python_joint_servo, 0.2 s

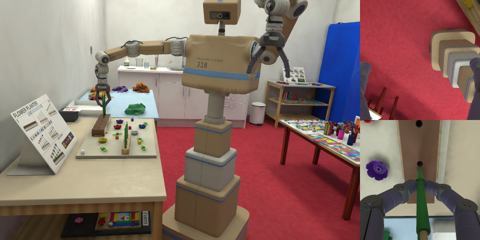R joints 83 74 -109 50 -70 12 123, 269 -684 148, -5 -3 -100, 59 -81 0, 6, tips 0 -11 146, 0 11 146. L joints 145 25 -146 75 -83 52 -152, 416 379 475, 0 0 -100, 0 -100 0, 126, tips 0 75 146, 0 -74 147. Torso joints 586. Base. Camera 1491 641 562, -83 -49 -27, -53 85 5
right.servo_j([1.449, 1.284, -1.896, 0.879, -1.224, 0.202, 2.149])
right.gripper.move(0.006)
right.move_thumb(0.000, -0.011, 0.146)
right.move_index(0.000, 0.011, 0.146)
left.servo_j([2.536, 0.445, -2.544, 1.303, -1.452, 0.905, -2.661])
left.gripper.move(0.126)
left.move_thumb(0.000, 0.075, 0.146)
left.move_index(0.000, -0.074, 0.147)
torso.move(0.586)
base.move(0.000, 0.000, 0.000)

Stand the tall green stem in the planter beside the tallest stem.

right.servo_j([1.460, 1.306, -1.886, 0.898, -1.228, 0.201, 2.143])
right.gripper.move(0.000)
right.move_thumb(0.000, -0.005, 0.144)
right.move_index(0.000, 0.003, 0.143)
base.move(0.000, 0.000, -0.001)
